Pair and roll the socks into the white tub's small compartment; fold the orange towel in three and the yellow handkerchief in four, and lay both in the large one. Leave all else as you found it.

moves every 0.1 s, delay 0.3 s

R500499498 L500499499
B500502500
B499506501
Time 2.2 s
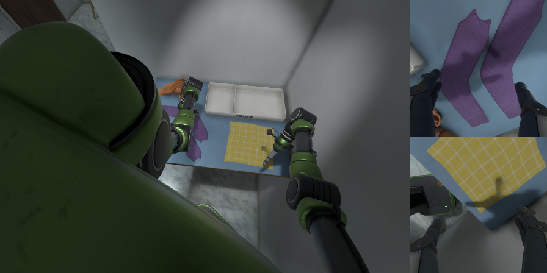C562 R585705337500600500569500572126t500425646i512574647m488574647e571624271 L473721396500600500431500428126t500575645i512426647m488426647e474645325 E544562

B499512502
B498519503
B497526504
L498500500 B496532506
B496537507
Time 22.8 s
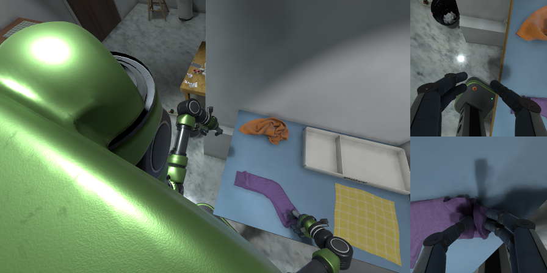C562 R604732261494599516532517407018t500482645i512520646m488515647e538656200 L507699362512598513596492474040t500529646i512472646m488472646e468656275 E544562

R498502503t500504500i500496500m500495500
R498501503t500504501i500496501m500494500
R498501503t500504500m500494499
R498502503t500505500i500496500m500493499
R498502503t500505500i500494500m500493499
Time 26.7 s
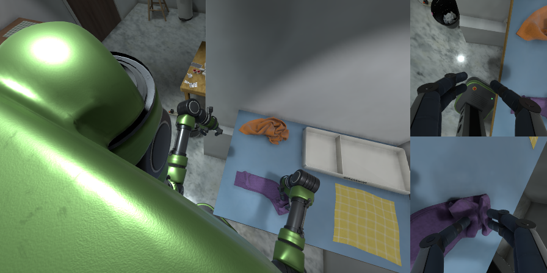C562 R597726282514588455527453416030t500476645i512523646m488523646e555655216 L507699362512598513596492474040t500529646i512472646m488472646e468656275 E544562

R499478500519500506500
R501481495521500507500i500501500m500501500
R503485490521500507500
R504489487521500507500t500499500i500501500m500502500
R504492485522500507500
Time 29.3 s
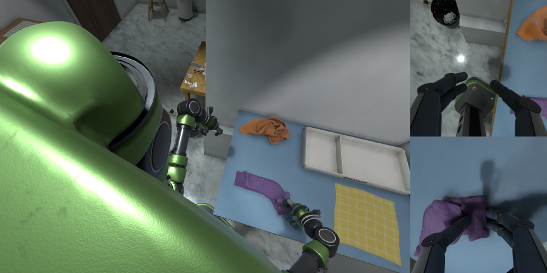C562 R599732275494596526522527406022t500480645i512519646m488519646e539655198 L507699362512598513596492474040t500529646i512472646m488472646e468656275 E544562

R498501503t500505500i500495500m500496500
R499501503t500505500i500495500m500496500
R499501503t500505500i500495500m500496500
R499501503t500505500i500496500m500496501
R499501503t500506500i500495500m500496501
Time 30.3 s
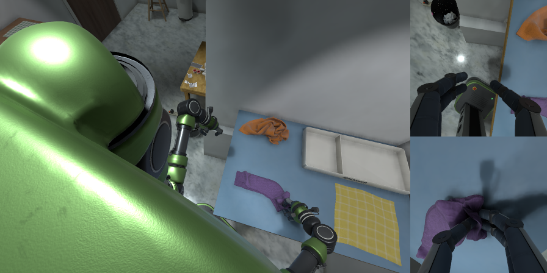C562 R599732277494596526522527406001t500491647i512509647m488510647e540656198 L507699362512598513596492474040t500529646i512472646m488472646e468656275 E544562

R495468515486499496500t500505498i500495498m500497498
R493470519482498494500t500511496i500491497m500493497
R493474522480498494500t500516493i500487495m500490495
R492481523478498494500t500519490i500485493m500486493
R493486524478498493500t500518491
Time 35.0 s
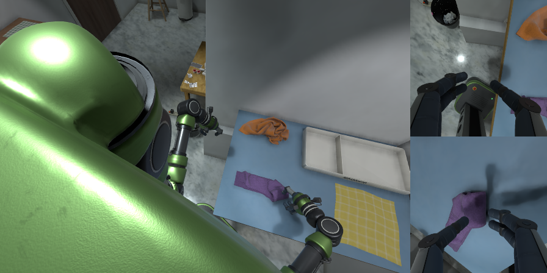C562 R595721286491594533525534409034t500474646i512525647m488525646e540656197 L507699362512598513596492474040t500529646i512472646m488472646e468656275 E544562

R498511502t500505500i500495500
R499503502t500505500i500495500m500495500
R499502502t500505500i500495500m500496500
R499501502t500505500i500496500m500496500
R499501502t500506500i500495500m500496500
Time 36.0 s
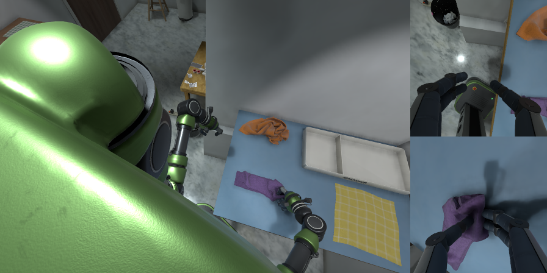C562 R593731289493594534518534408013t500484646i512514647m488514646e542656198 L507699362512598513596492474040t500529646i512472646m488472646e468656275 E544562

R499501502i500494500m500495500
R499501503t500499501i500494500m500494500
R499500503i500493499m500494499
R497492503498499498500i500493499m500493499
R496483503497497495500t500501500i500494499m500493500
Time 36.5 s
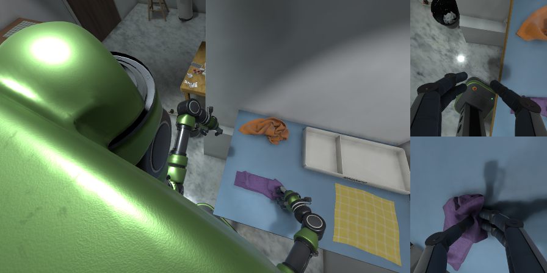C562 R593731290493594534518534408008t500484645i512508648m488510647e542656198 L507699362512598513596492474040t500529646i512472646m488472646e468656275 E544562

R493474505494493491500m500494499
R490470507492490488500t500508497i500494497m500495497
R488471508490488487500t500515495i500489495m500492495
R487476509489487486500t500519492i500486493m500489494
R487481509488486486500
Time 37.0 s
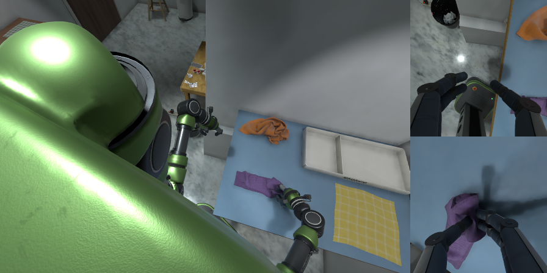C562 R592726292498596530524529407005t500481646i512503648m488503648e542656196 L507699362512598513596492474040t500529646i512472646m488472646e468656275 E544562

R486485510487486486500
R486489510487486487500
R487491510487486487500
R487494509486486488500
R487496509485486488500
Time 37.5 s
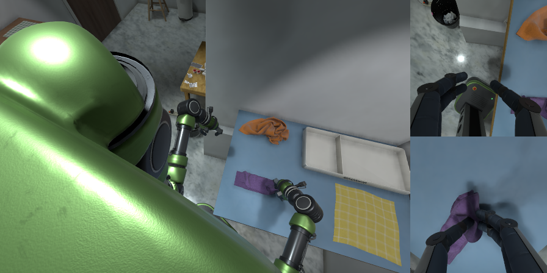C562 R587718295513598514545507411001t500485645i512503647m488504647e545656198 L507699362512598513596492474040t500529646i512472646m488472646e468656275 E544562

R486498509485486489500
R487500509484486489500
R487502509484487490500t500515494
R487504509483487490500
R487506509483487491500
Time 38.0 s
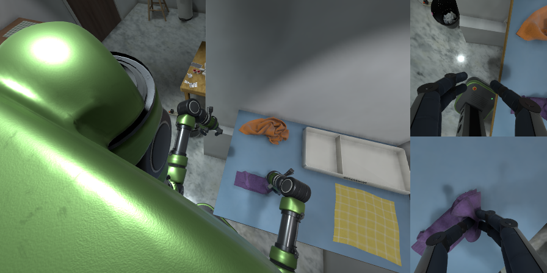C562 R582716299529596499561481423001t500485645i512503647m488504647e549656205 L507699362512598513596492474040t500529646i512472646m488472646e468656275 E544562

R488508508483487491500
R488512508482487492500
R489515507482488492500
R490519506483489493500
R492521505485491494500i500487493
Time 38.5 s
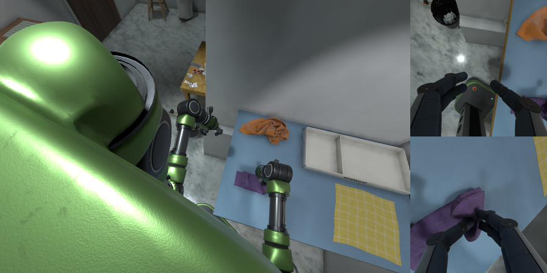C562 R577718302544588483569455443000t500486645i512503647m488504647e551655218 L507699361512598513596492474040t500529646i512472646m488472646e468656275 E544562

R495516503490494496500t500509496i500494495m500495496
Rt500498500i500509499m500509499
Rt500491501i500517499m500517500
Rt500489501i500519500m500518500
R500500499500500500500t500491501i500515500
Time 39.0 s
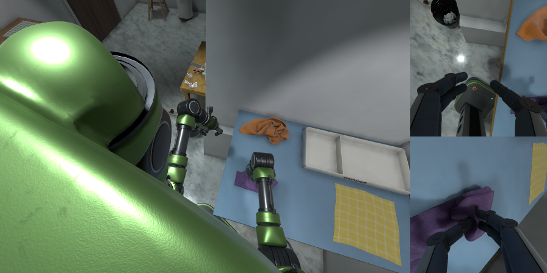C562 R574725305554579472570439463001t500486644i512504647m488505647e551653229 L507699361512598513596492474040t500529646i512472646m488472646e468656274 E544562

Rt500496500i500507500m500505500
Rt500499500i500501500
R500499499
hold
R500498498
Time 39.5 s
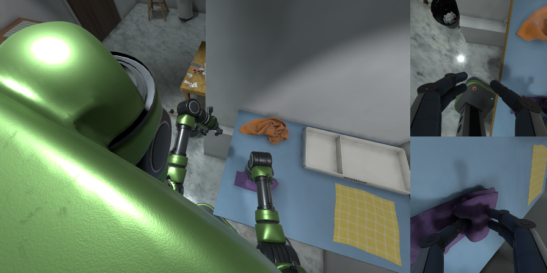C562 R574726305555579472570438464031t500476645i512524646m488523647e551653230 L507699361512598513596492474040t500529646i512472646m488472646e468656275 E544562

hold
R500498499
R500498499
R500497499501500501500
R498490500505501506500
R497483501509502512500
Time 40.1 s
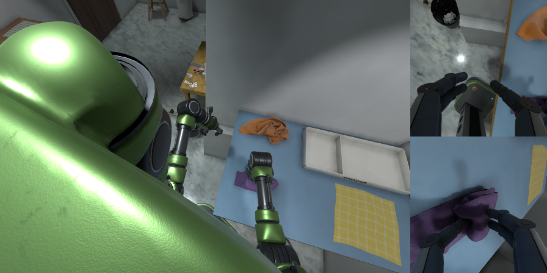C562 R574726305555579472570438464030t500476645i512523646m488523647e551653230 L507699361512598513596492474040t500529646i512472646m488472646e468656274 E544562

R500480500513503516500
R505482498515504518500i500501500
R509486496516505519500
R512489495516505519500
R513491494515506519500
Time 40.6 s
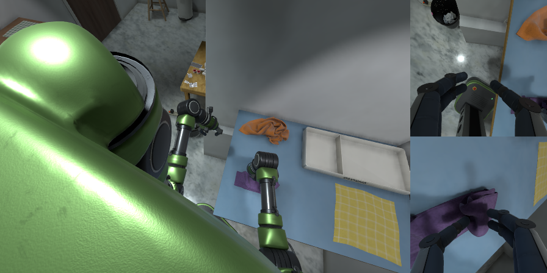C562 R573721305543588479576452457030t500476645i512523646m488523647e552654223 L507699361512598513596492474040t500529646i512472646m488472646e468656274 E544562

R515493493515506519500
R516494493514506519500
R516495492514506519500t500499500m500501500
R517496492514506519500
R517497492514507519500
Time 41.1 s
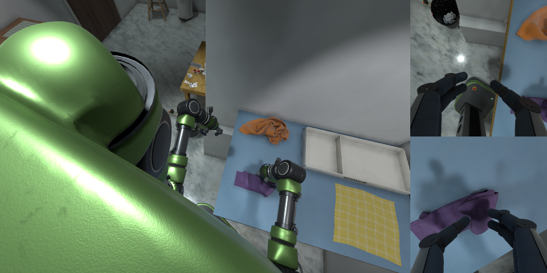C562 R578717304516599497581485444031t500476645i512524647m488523647e553656214 L507699361512598513596492474040t500529646i512472646m488472646e468656275 E544562

R518499492513507519500
R518501492512507520500
R518506491512506520500
R518509492511506519500
R513508493508504514500
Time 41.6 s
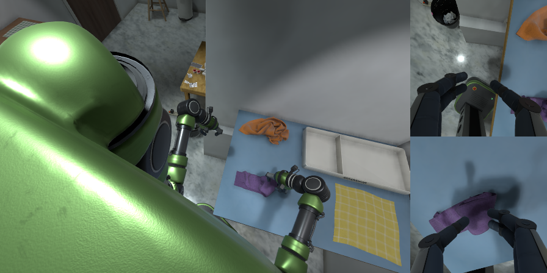C562 R584716302490598515575518437032t500475645i512524647m488524647e554656212 L507699362512598513596492474040t500529646i512472646m488472646e468656275 E544562

hold
hold
hold
hold
R496515498500505499500
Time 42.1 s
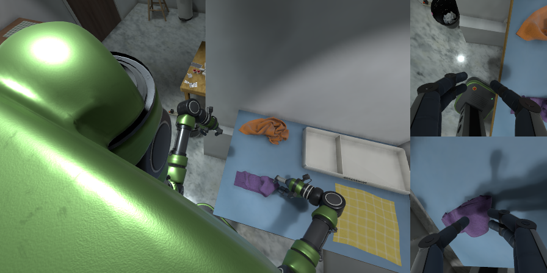C562 R589718300471591528565541436032t500475645i512524647m488524647e557656213 L507699362512598513596492474040t500529646i512472646m488472646e468656275 E544562

R494529497500509499500
R493538496500510499500
R495533498501507499500t500504500i500496500m500496500
R496522499501504500500t500505500i500495500m500495500
R497511500i500495500m500495500
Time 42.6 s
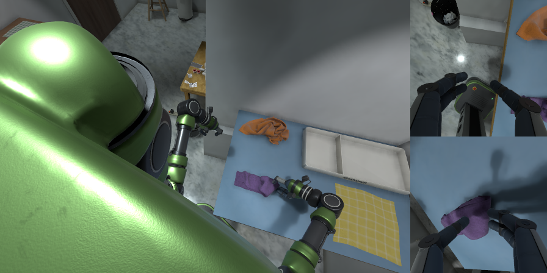C562 R588724299473592530562540432032t500475645i512524647m488524647e556656211 L507699361512598513596492474040t500529646i512472646m488472646e468656275 E544562

R498504501t500505500i500495500m500495500
R497502501t500505500i500495500m500495500
R497501502t500505500i500495500m500495500
R497501502t500505500i500495500m500495500
R497501502t500506500i500495500m500495500
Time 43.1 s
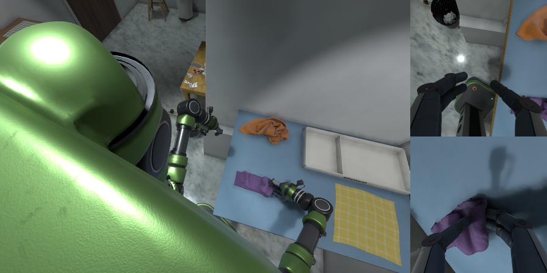C562 R587731300474591532558541430021t500480645i512518646m488517646e556656212 L507699362512598513596492474040t500529646i512472646m488472646e468656275 E544562

R497501501t500501500i500494500m500494500
R497501501i500494499m500494499
R497501502t500500499i500493499m500493499
R497501502i500493499m500493499
R496499502
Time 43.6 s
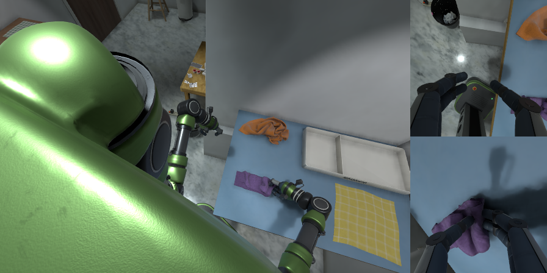C562 R587731301474591532558541430014t500482646i512513647m488513647e556656212 L507699362512598513596492474040t500529646i512472646m488472646e468656275 E544562

R495491502499499497500i500494499m500493499
R493482502498497494500t500501499i500493499m500493499
R488474503497495490500m500493499
R484469504497492486500i500494499m500494499
R481470505496490483500t500507498i500496498m500495498
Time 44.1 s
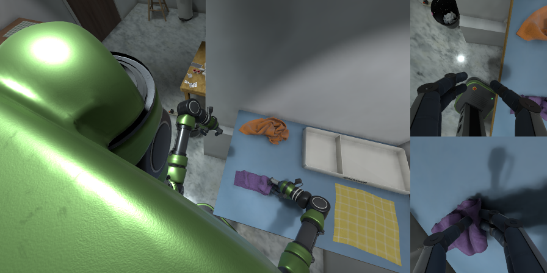C562 R585730302475592531559540430010t500480646i512507647m488507647e555656211 L507699362512598513596492474040t500529646i512472646m488472646e468656275 E544562

R479474505495489481500t500513496i500492496m500492496
R479480506494489480500t500518493i500489493m500488493
R478484506493489480500i500489494
R479488506493489481500
R479491506492488482500
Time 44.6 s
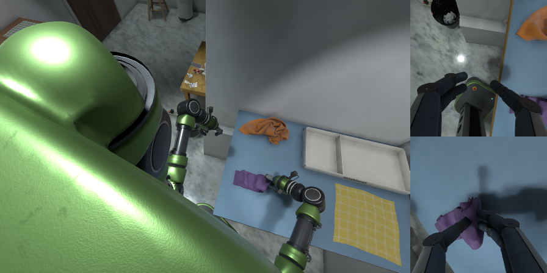C562 R579719303493597524574522436006t500481645i512504647m488504647e550656206 L507699362512598513596492474040t500529646i512472646m488472646e468656275 E544562

R479494506492488482500
R479495506491488482500
R479498506491488482500
R479500506490488482500
R479503506489489482500t500514495
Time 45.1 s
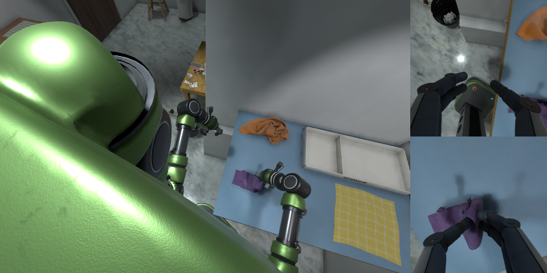C562 R571715306516598514585493448005t500483644i512504647m488504647e550656207 L507699362512598513596492474040t500529646i512472646m488472646e468656275 E544562

R479505506488489482500
R480507506488489483500
R480510505487490483500
R481514504487490483500
R482517504486490484500
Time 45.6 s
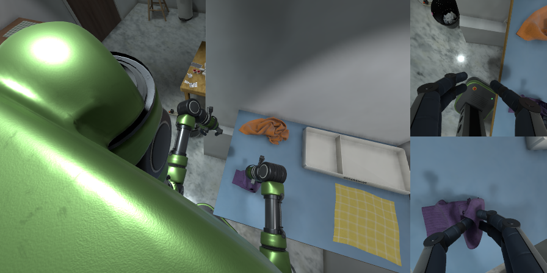C562 R563716308540592504587464466004t500483644i512504647m488504647e550656215 L507699362512598513596492474040t500529646i512472646m488472646e468656275 E544562

R485521504487491486500
R489523503489493488500m500488494
R493518501493496492500t500508497i500496497m500495496
Rt500499500i500509499m500508499
R499502499499499499500t500493501i500517500m500517499
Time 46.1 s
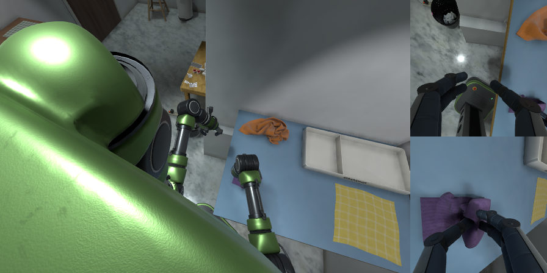C562 R557723310560580495579440487004t500484644i512504646m488504647e547654227 L507699361512598513596492474040t500529646i512472646m488472646e468656274 E544562

Rt500492501i500517500m500518500
Rt500492501i500514500m500515500
Rt500496501i500506501m500506501
Rt500499500i500501500m500501500
Ri500500501
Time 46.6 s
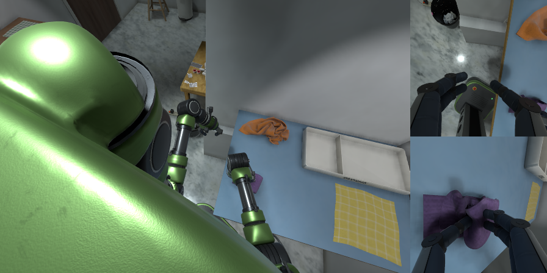C562 R556726310564576493576435492026t500478645i512520646m488520646e546653229 L507699361512598513596492474040t500529646i512472646m488472646e468656274 E544562

Rt500504499i500497499m500497499
Rt500507499i500495499m500495499
R500498498t500506499
hold
R500498499m500498500
R500497499500500501500m500499500
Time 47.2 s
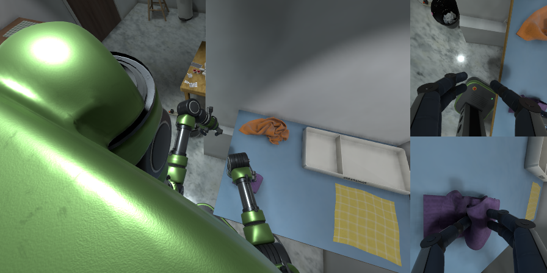C562 R556726310564577493576436492023t500481644i512520646m488520646e546653229 L507699361512598513596492474040t500529646i512472646m488472646e468656274 E544562

R498491499502501507500t500499501
R497484498504501514500i500500501m500501501
R500482497505502519500t500499501
R504483496506503521500t500499500
R508486495507504521500t500498500i500501500m500501500
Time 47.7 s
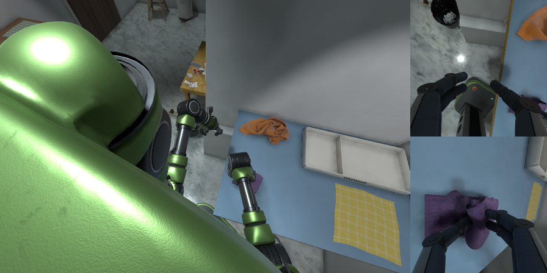C562 R555724310559580494580441490022t500481645i512519646m488519646e547653227 L507699361512598513596492474040t500529646i512472646m488472646e468656274 E544562

R511489495507504521500t500497500i500503500m500502500
R513491495507504522500t500496501m500503500
R515492496506504522500i500503500
R516493495506504522500t500498500
R516494495506504521500
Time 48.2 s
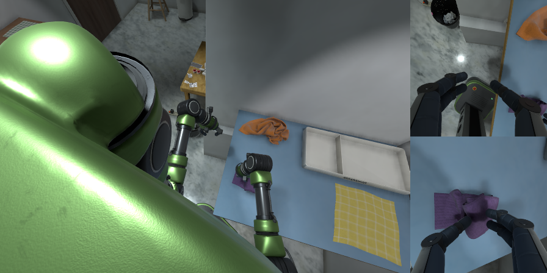C562 R557718309532595500593468482027t500478645i512522647m488522647e550655220 L507699362512598513596492474040t500529646i512472646m488472646e468656275 E544562

R517496495506505521500
R517496495505505522500t500499500
R518498495505505522500
R518498495505505522500
R519500494504505522500
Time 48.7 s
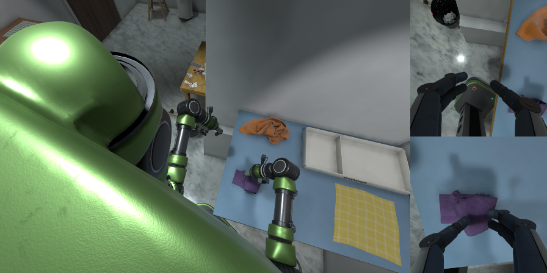C562 R563717308502600506597500475031t500476645i512523647m488523647e553655217 L507699362512598513596492474040t500529646i512472646m488472646e468656275 E544562

R519501494504504522500
R519505494504504522500
R518508495504504520500
R513507496502503515500
R507504498501502508500
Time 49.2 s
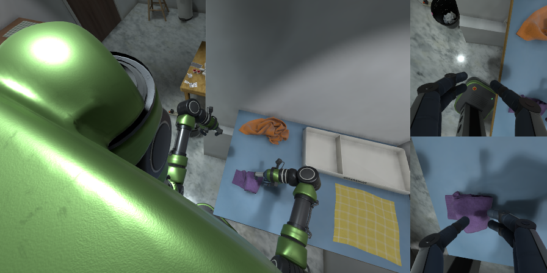C562 R570717306471595513590532470031t500475645i512523647m488523647e558655220 L507699362512598513596492474040t500529646i512472646m488472646e468656275 E544562

R502501498
hold
hold
R495513497500507499500
R491527495500513500500
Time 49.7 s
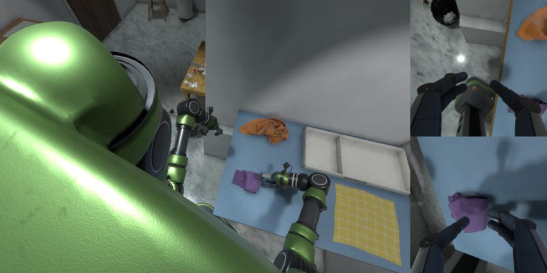C562 R573718305459590516584544468031t500475645i512523647m488523647e562654223 L507699361512598513596492474040t500529646i512472646m488472646e468656274 E544562

R489536494500514500500
R491534494500510500500t500504500i500496500m500496500
R494523497t500505500i500495500m500495500
R496513499t500505500i500495500m500495500
R497505500t500505500i500495500m500495500
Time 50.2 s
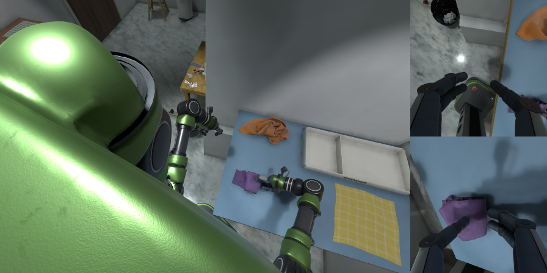C562 R570728304461590521579544457030t500476645i512523647m488523647e559655219 L507699361512598513596492474040t500529646i512472646m488472646e468656275 E544562

R497501501t500505500i500495500m500495500
Rt500506500i500495500m500495500
R496501501t500501500i500495500m500494500
Ri500494500m500494500
R496501501i500494499m500493499
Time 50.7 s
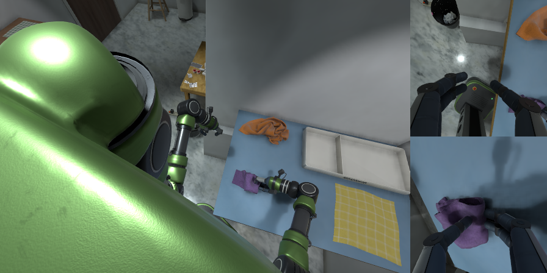C562 R569731305462590521578544456019t500481646i512516647m488516647e559655219 L507699362512598513596492474040t500529646i512472646m488472646e468656275 E544562

R496501501i500493499m500493499
Ri500493499m500493499
R496501500m500494500
R496499500i500494500m500494500
R495491501499500498500i500494499m500494499
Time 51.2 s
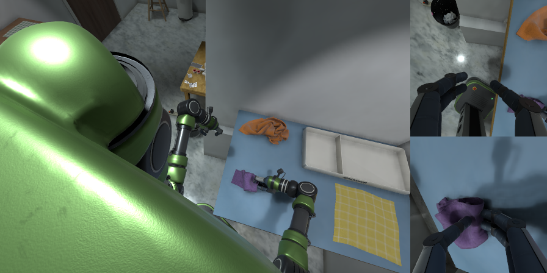C562 R568731305462590521578544456014t500479646i512510647m488509647e559655219 L507699362512598513596492474040t500529646i512472646m488472646e468656275 E544562

R493482502498500495500i500494499m500493499
R488472504497499490500i500493499
R483466506495498486500t500506498i500496498m500496498
R479467507493498482500t500513496i500492496m500492496
R477471508492497480500t500518493i500489494m500488494
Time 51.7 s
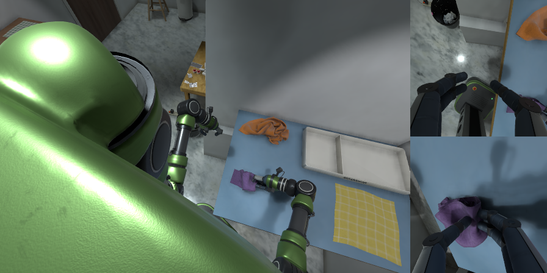C562 R566727306466592520580539455008t500479646i512505647m488503648e556655217 L507699361512598513596492474040t500529646i512472646m488472646e468656274 E544562

R476477509491497478500t500517493i500488494m500488494
R475482510491497478500
R475487510491497478500
R475491510491497478500
R476494510491497478500t500515494
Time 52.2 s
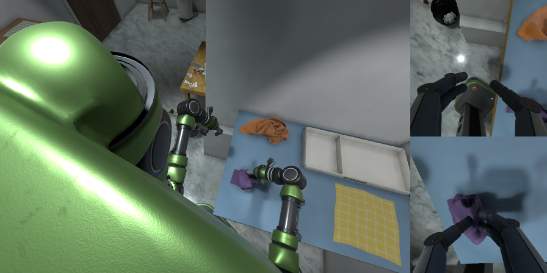C562 R558716309493599508589510456004t500483645i512504647m488503647e552656215 L507699362512598513596492474040t500529646i512472646m488472646e468656275 E544562

R476498509491498478500
R476501509490498479500
R476504509490497479500i500488494
R476508509489497479500
R477512509489497479500
